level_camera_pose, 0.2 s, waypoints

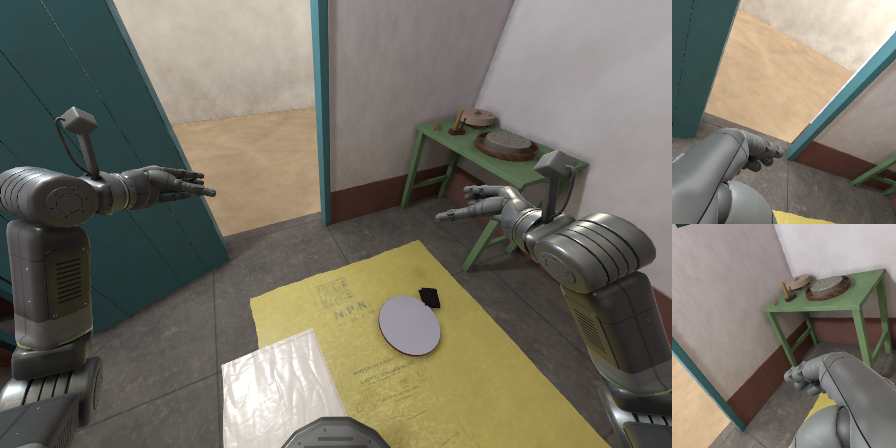R 245 288 372, -57 52 63, 73 -2 68, 96, tips 15 -12 123, 21 106 124, 4 106 125, -13 107 122, -28 104 102. L -283 279 424, 75 46 47, 60 -20 -77, 96, tips 15 12 123, 21 -106 124, 4 -106 125, -13 -107 122, -28 -104 102. Base. Camera 611, 0 68 73, 100 0 0
R561572343443552563573498568096t500500500i500500500m500500500r500500500l500500500 L429570356575546547560480423096t500500500i500500500m500500500r500500500l500500500 B500500500

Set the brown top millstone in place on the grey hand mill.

B563517475
